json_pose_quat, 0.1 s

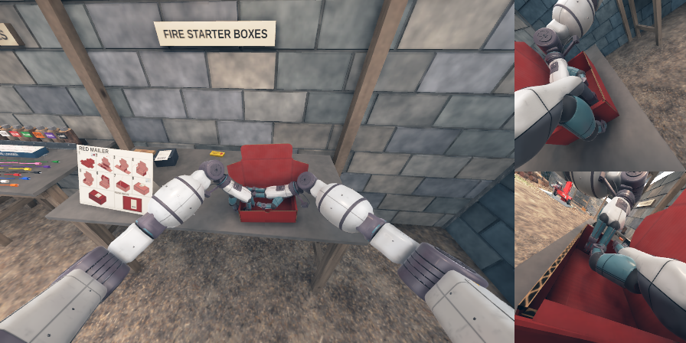R 772 10 776, 4 28 -96, 11 95 29, 68, tips 74 112 84, 39 193 95, 8 209 92. L 709 129 810, 0 1 -100, -4 100 1, 4, tips 21 -46 151, 30 -71 153, 7 -71 152. Base. Camera 194 6 1458, 78 8 -62, 10 -100 0
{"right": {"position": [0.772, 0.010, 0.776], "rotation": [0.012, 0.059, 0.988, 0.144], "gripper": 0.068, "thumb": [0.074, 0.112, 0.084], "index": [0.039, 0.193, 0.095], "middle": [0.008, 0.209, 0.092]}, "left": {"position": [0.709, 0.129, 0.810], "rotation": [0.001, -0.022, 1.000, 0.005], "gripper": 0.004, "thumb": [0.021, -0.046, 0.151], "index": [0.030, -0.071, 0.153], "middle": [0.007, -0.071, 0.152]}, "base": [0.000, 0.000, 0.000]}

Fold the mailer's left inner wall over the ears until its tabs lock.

{"right": {"position": [0.769, 0.009, 0.744], "rotation": [0.002, 0.059, 0.997, 0.054], "gripper": 0.056, "thumb": [0.072, 0.110, 0.086], "index": [0.044, 0.185, 0.110], "middle": [-0.002, 0.202, 0.108]}, "left": {"position": [0.711, 0.128, 0.806], "rotation": [-0.001, -0.021, 1.000, 0.000], "gripper": 0.000, "thumb": [0.024, -0.065, 0.144], "index": [0.030, -0.058, 0.148], "middle": [0.007, -0.061, 0.146]}}
